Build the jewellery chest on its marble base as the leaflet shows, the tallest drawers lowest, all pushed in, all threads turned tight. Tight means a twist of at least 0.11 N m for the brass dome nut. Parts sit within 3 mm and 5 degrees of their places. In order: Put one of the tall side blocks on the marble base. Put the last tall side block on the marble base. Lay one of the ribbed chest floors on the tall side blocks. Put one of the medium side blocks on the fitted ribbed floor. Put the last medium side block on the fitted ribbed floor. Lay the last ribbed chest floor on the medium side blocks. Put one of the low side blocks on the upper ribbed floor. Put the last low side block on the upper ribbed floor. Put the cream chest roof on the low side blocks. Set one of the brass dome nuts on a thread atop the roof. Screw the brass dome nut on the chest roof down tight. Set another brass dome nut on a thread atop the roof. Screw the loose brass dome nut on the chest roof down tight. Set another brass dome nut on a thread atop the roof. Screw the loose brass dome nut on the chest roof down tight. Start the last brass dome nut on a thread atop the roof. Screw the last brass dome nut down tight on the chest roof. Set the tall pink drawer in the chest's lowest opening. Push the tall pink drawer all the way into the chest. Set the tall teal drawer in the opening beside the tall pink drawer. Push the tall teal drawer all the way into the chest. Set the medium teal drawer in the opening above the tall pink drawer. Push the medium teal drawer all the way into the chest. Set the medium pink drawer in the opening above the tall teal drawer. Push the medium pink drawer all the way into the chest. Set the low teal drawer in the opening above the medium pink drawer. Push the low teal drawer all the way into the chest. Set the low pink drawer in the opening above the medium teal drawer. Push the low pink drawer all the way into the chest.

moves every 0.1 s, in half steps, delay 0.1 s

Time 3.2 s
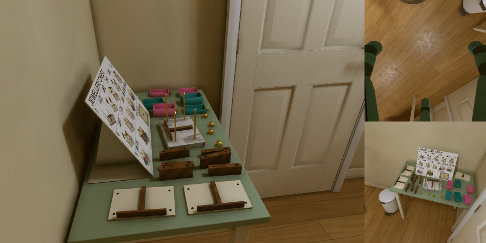C529 R660596277500600500460500592148t500416653i573542653m427542653e628528233

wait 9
R496500500502498500500
R480504501508490496500t500506500i495497500m505497500
R458506497512478494500t500512500i490494500m510494500
R431506484512462494500t500511500i490494500m510494500
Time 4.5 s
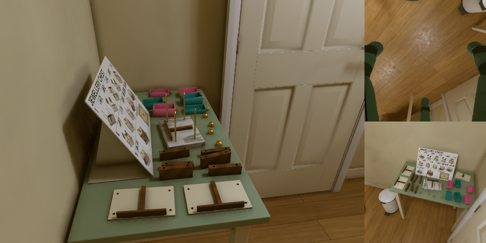C529 R659596277501600503458498591148t500417653i571541653m429541653e627530231

R411500469508450494500t500509500i491495500m509495500
R401498459502444496500t500506500i491495500m509495500
R405496455498442498500t500505500i491495500m509495500
R410498453494442500500t500505500i491495500m509495500
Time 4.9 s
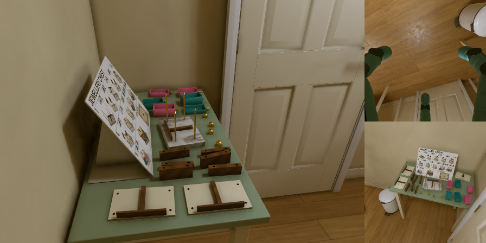C529 R639597271502600509426496567117t500432653i557533653m443533653e614542215

R412498453490442500500t500507500i491495500m509495500
R411498455490442500500t500508500i491495500m509495500
R411498457490442500500t500508500i490494500m510494500
R407500459492442500500t500508500i490494500m510494500
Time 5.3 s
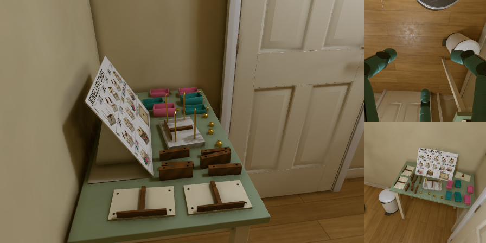C529 R620596261501600503405500530095t500440653i546527653m454527653e606548200

R405500463496442500500t500508500i490494500m510494500
R401500465498442502500t500508500i489494500m511494500
R397500464498444502500t500509500i489494500m511494500
R397502460500446502500t500512500i489494500m511494500
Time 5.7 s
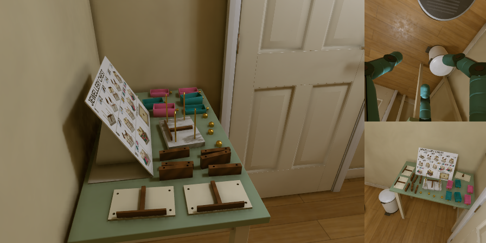C529 R602596253501600500400501492072t500449653i536521653m464521653e603550190

R397502458500448502500t500512500i495497500m505497500
R397500454500450502500t500513499i496498499m504498499
R398500452500454502500t500503499i497498499m503498499
R400502449498456502500t500509497i486492495m514492495
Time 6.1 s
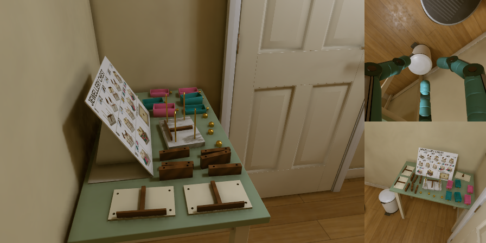C529 R577596243501600501413502451047t500465653i526515653m474515653e602550184

R402504449498460502500t500502500i499500500m501499500
R410510449498466504500t500503501
R422518453498472504500t500502501
R447526466500482502500t500508497i490494496m509495496
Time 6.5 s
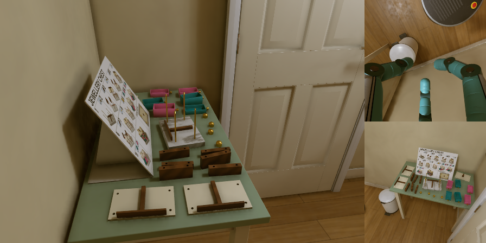C529 R557597232501600500430501428040t500469652i523513652m477513652e600550184

R473530483500492502500t500518493i477486488m523487488
R490520494t500499501i503502501m497502501
R498508500
hold
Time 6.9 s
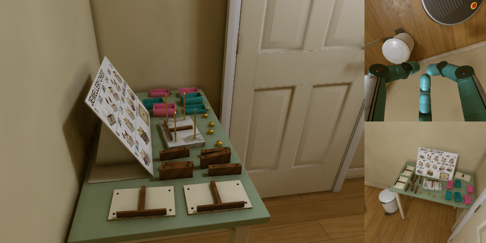C529 R552602228500600500435500424021t500477650i514508649m486508648e598550184

hold
hold
B501500495
B502500485
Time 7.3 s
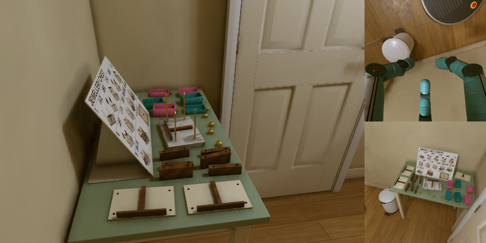C529 R552602229500600500435500424041t500471652i525514652m475514652e598550184

R500500500 B503500473
B505500462
R502500502 B506500453
B507500444
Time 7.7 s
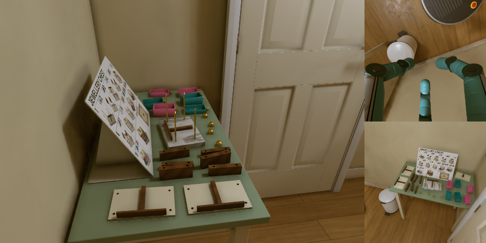C529 R557602235500600500428500430041t500471652i525514652m475514652e599550186

B508500437
B509499431
B510499426
B510499422
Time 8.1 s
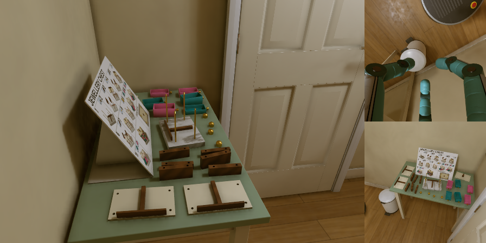C529 R572602248500600500416500445041t500471652i525514652m475514652e603550191

B510499420
B511499419
B511499421
B510499423
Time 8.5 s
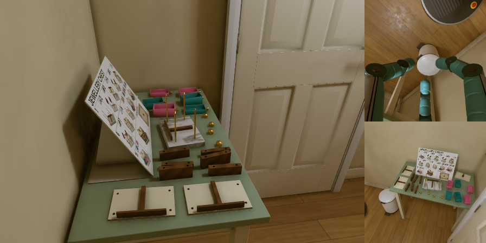C529 R592602260500600500406500467041t500471652i525514652m475514652e609550197

B509499426
B509499431
B508499439
B507500448
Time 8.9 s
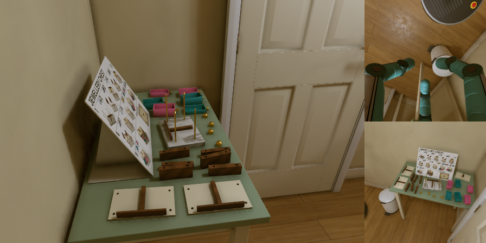C529 R613602266500600500401500488041t500471652i525514652m475514652e616550201

B506500456
B505500465
B503500475
B501500486
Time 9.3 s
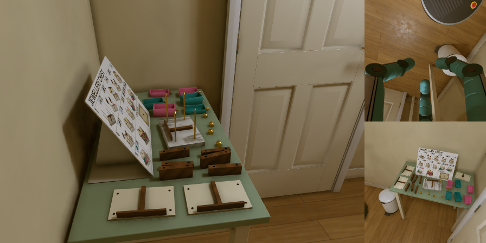C529 R625602268500600500400500500041t500471652i525514652m475514652e621550203

R498500500 B501500495
B505500500
B512500501
B519500501
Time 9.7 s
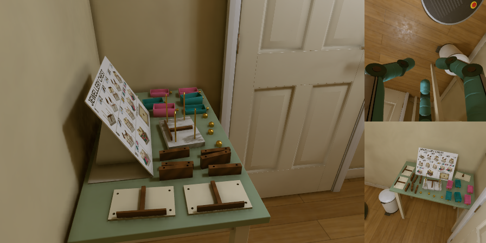C529 R627602269500600500400500501041t500471652i525514652m475514652e622550204

B525500501
B532500502
B538500502
B543500501
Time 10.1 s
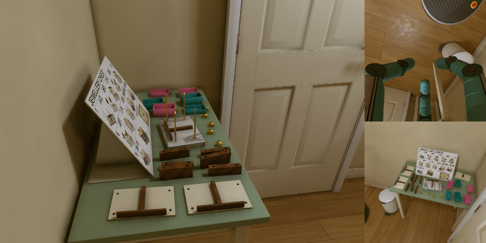C529 R631602277500600500400500501041t500471652i525514652m475514652e626550213

B548500501
B553500501
B558500501
B561500501
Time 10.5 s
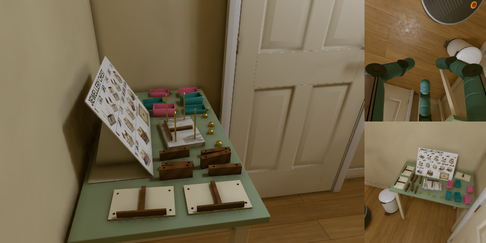C529 R641602298500600500400500501041t500471652i525514652m475514652e635550231

B565500501
R500500500 B568500501
B571500501
B573500502
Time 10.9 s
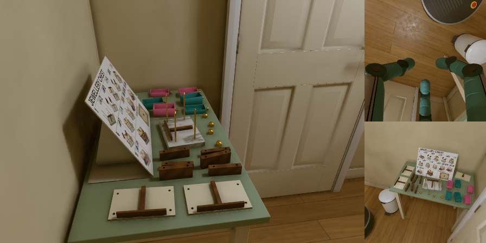C529 R653602324500600500400500501041t500471652i525514652m475514652e648550256

B574500502
B574500502
B574500501
B574500501
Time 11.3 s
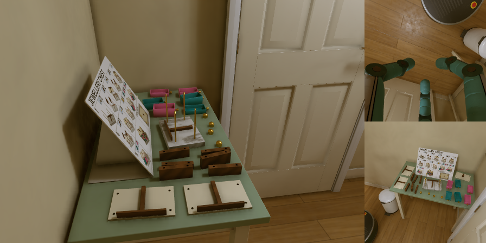C529 R667602352500600500400500500041t500471652i525514652m475514652e661550284

B572500501
B571500501
B569500501
B566500501
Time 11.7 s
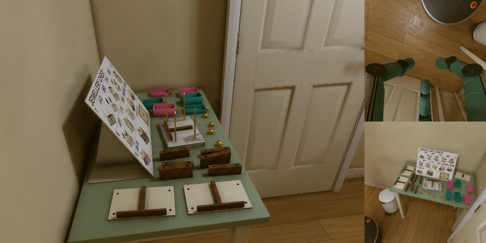C529 R680602380500600500400500500041t500471652i525514652m475514652e675550312

B562500501
B558500501
B554500501
B548500501
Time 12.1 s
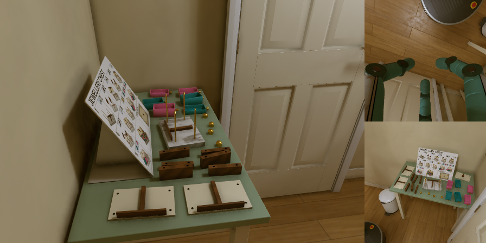C529 R692602404500600500400500500041t500471652i525514652m475514652e687550337

B543500501
B538500501
B532500501
B526500501
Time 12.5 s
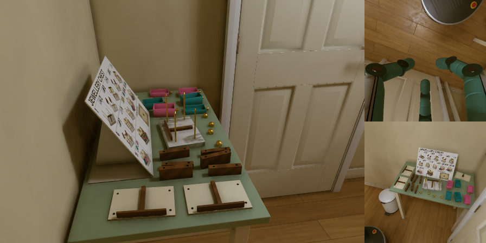C529 R699602420500600500400500499041t500471652i525514652m475514652e695550354

B519500500
B513500500
hold
B502500501
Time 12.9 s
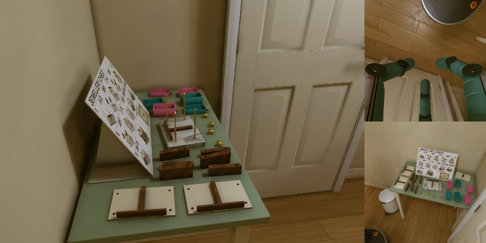C529 R702603427500600500400500499041t500471652i525514652m475514652e699550362

B502500504
B505500510
B508500516
B511500522
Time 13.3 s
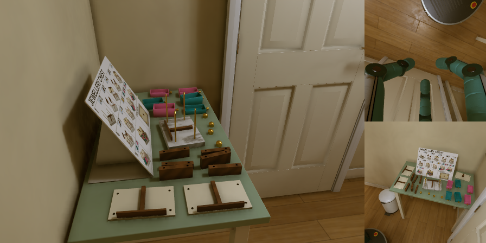C529 R701602427500600500400500497041t500471652i525514652m475514652e699550363

B514501527
B516501532
R498500500 B518501535
B520501539
